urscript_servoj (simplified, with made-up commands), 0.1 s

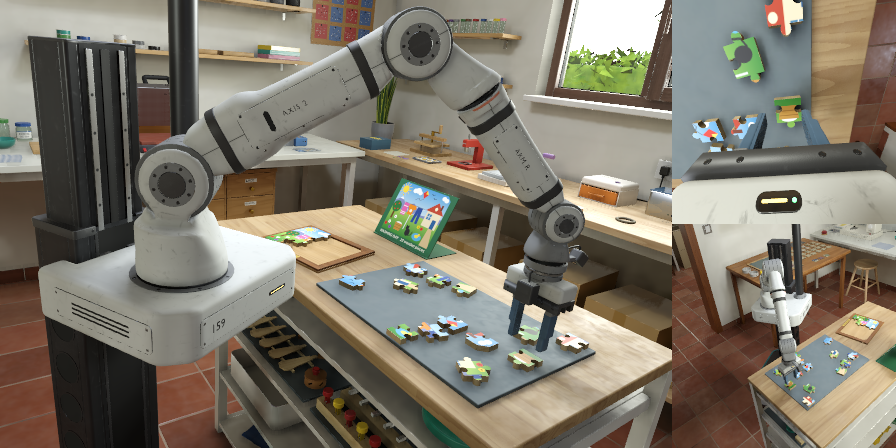R joints -31 52 87 0 42 -30, 581 316 59, -1 0 -100, 87 -49 -1, 50. Torso joints 525. Base. Camera 617 -569 507, -42 85 -31, 88 47 8
servoj([-0.5455, 0.9007, 1.5149, 0.0033, 0.7341, -0.5185])
rq_move(140)
set_torso([0.525])
set_base([0.000, 0.000, 0.0000])

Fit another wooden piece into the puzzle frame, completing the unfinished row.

servoj([-0.5355, 0.9186, 1.5011, 0.0026, 0.7235, -0.5461])
set_base([0.000, 0.000, 0.0001])
